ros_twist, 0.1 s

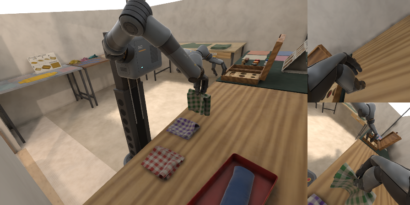R 420 65 982, -1 -3 -100, 2 100 -3, 2, tips 17 36 124, 24 54 126, 6 54 125, -13 49 121. L 411 472 963, 21 3 -98, -96 -19 -21, 28, tips 17 -25 124, 26 -69 125, 6 -69 125, -15 -69 121. Base. Camera 749 -716 1379, -58 66 -47, 78 61 -11

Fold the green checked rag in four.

right_twist: {linear: {x: -0.038, y: -0.037, z: -0.009}, angular: {x: 0.00, y: 0.00, z: 0.00}}
right_gripper: {position: 0.000}
right_thumb: {thumb_x: 0.000, thumb_y: 0.000, thumb_z: 0.000}
right_index: {index_x: 0.000, index_y: 0.000, index_z: 0.000}
right_middle: {middle_x: 0.000, middle_y: 0.000, middle_z: 0.000}
right_ring: {ring_x: 0.000, ring_y: 0.000, ring_z: 0.000}
left_twist: {linear: {x: 0.000, y: 0.000, z: 0.000}, angular: {x: 0.00, y: 0.00, z: 0.00}}
left_gripper: {position: 0.028}
left_thumb: {thumb_x: 0.000, thumb_y: 0.000, thumb_z: 0.000}
left_index: {index_x: 0.000, index_y: 0.000, index_z: 0.000}
left_middle: {middle_x: 0.000, middle_y: 0.000, middle_z: 0.000}
left_ring: {ring_x: 0.000, ring_y: 0.000, ring_z: 0.000}
cmd_vel: {linear: {x: 0.000, y: 0.000}, angular: {z: 0.00}}
